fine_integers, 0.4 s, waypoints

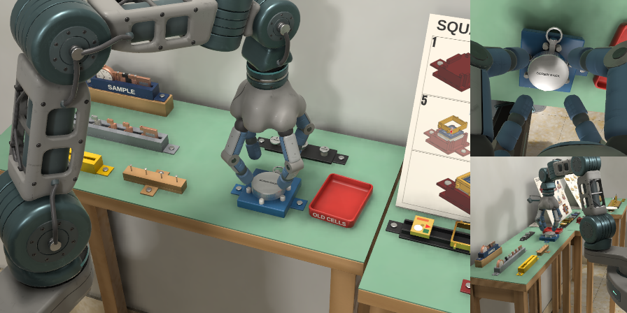R 367 -410 67, 0 1 -100, -88 -48 0, 62, tips 0 -41 157, 41 0 158, 0 40 158, -40 0 158. Camera -573 -354 847, 78 0 -63, -4 -100 -5
36710,-40963,6657,-27003,15961,44,6196,0,-4069,15735,4051,0,15778,0,4027,15761,-4024,0,15761

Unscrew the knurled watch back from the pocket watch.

36710,-40963,4257,-27008,15941,59,3958,0,-3336,15571,3084,0,15529,0,3116,15512,-3114,0,15512
